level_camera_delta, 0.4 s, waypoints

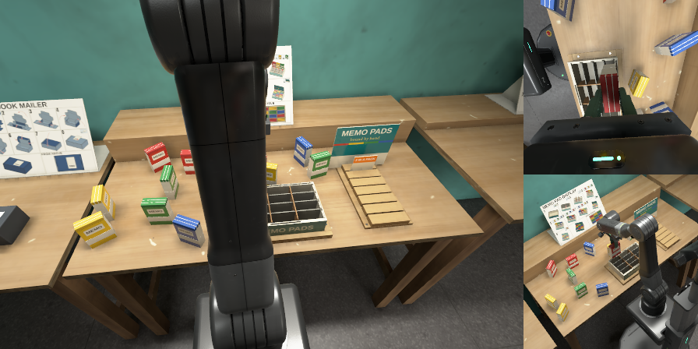R -23 463 558, 0 100 0, -11 0 99, 30. Base. Head -6 44. Camera 698, 0 70 72, 100 0 0

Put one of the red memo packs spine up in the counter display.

R500558499501499500493 B500500500 E500500
